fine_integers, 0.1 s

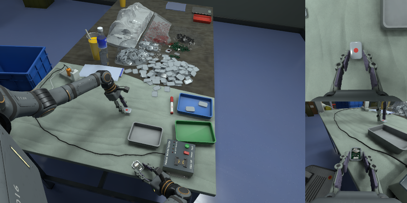R 439 99 18, -21 91 -37, 97 22 0, 38. L 533 456 35, 31 -29 -91, -70 -71 -1, 37. Camera 233 -213 865, 41 55 -73, 84 -55 6
43947,9909,1767,-12797,-16107,-8704,3799,53337,45586,3495,27060,-11106,6052,3715

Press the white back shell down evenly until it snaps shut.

43924,9891,1795,-12799,-16112,-8708,3798,53272,45525,5525,27018,-11090,6039,2935
